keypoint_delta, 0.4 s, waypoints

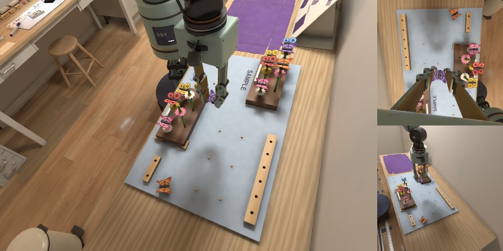R -3 497 417, 0 100 -2, -84 1 54, 38. Base. Camera 1531, -13 83 54, 99 15 0

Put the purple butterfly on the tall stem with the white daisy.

R463478533474501486525500520 B500500500
